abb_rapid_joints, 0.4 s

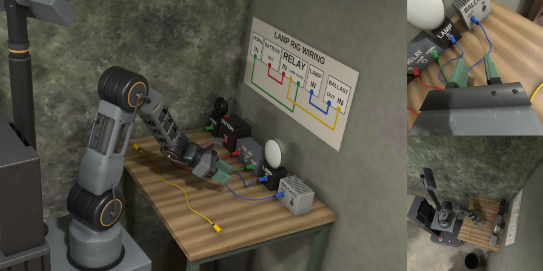R joints -19 10 133 79 -46 147, 499 9 87, 72 -50 -48, -62 -77 -13, 36. Torso joints 402. Base. Camera -416 -1026 951, 54 69 -47, 81 -57 10
MoveAbsJ [-18.7,10.3,133.4,78.8,-45.9,147.0], vmax, fine, tool0;
g_MoveTo 35.6;
Set_torso [401.6];
Set_base [0.0,0.0,0.0];

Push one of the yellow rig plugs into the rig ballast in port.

MoveAbsJ [-19.5,7.7,136.7,101.5,-60.7,147.5], vmax, fine, tool0;
Set_base [0.2,0.0,0.0];
